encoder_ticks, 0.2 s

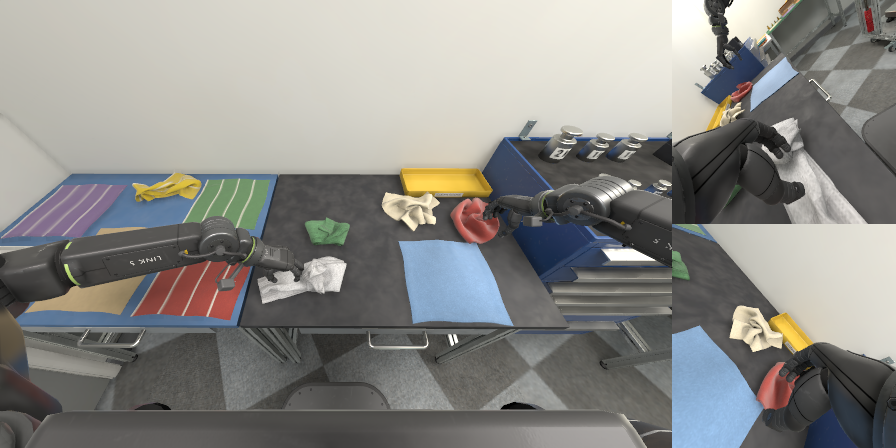R joints 104 85 -116 106 -102 42 -164, 496 -409 953, 0 0 -100, 98 18 0, 44, tips 13 11 104, 18 67 105, 3 68 105, -11 68 102, -23 70 92. L joints 72 61 -97 122 -96 41 156, 389 128 872, 0 0 -100, -18 98 0, 40, tips 13 -13 105, 20 -66 106, 5 -66 106, -8 -34 55, -18 -33 50. Torso joints 730. Base. Head 0 50. Camera 130 -1 1396, 64 0 -77, 0 -100 0
3231,3015,730,3256,887,2526,183,44,13,11,104,18,67,105,3,68,105,-11,68,102,-23,70,92,2864,2741,945,3434,958,2511,3824,40,13,-13,105,20,-66,106,5,-66,106,-8,-34,55,-18,-33,50,730,0,0,2048,2047,2618

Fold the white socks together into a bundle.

3230,3015,730,3256,888,2525,183,45,13,11,104,18,68,105,3,68,105,-11,69,102,-23,71,92,2884,2653,931,3425,948,2526,3844,40,13,-13,105,20,-66,106,5,-66,106,-8,-34,55,-18,-33,50,731,0,0,2048,2049,2618
